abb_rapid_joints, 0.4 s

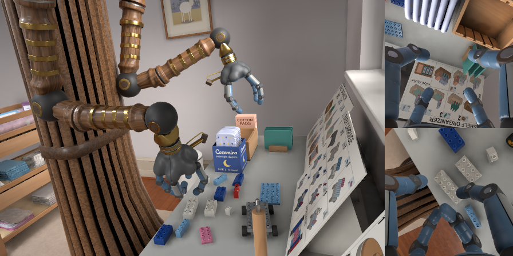R joints 14 -22 -9 113 17 -96 74, 383 -145 92, -7 35 -93, 19 -92 -36, 36, tips 0 -65 179, 32 0 179, 0 -9 152, -33 0 179. L joints 45 -20 -30 134 -6 -97 -44, 497 289 257, 31 4 -95, -87 41 -26, 100, tips 0 60 179, 60 0 179, 0 -60 179, -60 0 179. Torso joints 575. Camera 752 -835 526, -40 87 -29, 92 38 -13
T_ROB_R: MoveAbsJ [13.8,-21.5,-8.7,113.1,17.2,-96.0,74.0], vmax, fine, tool0;
T_ROB_R: g_MoveTo 35.7;
T_ROB_R: Set_thumb [0.0,-64.7,178.8];
T_ROB_R: Set_index [32.3,-0.1,179.2];
T_ROB_R: Set_middle [0.0,-9.4,151.7];
T_ROB_R: Set_ring [-32.6,-0.1,178.7];
T_ROB_L: MoveAbsJ [44.9,-19.8,-29.8,133.7,-6.0,-96.9,-44.1], vmax, fine, tool0;
T_ROB_L: g_MoveTo 99.9;
T_ROB_L: Set_thumb [0.0,59.8,178.8];
T_ROB_L: Set_index [59.6,0.0,178.8];
T_ROB_L: Set_middle [0.0,-59.6,178.9];
T_ROB_L: Set_ring [-59.7,0.0,178.9];
Set_torso [574.5];

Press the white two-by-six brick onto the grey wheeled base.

T_ROB_R: g_MoveTo 21.5;
T_ROB_R: Set_thumb [0.0,-64.8,178.5];
T_ROB_R: Set_index [32.5,-0.1,179.3];
T_ROB_R: Set_middle [0.0,-24.1,129.9];
T_ROB_L: Set_thumb [0.0,59.3,179.0];
T_ROB_L: Set_index [60.0,0.0,179.2];
T_ROB_L: Set_middle [0.0,-60.1,179.1];
T_ROB_L: Set_ring [-60.1,0.0,179.2];
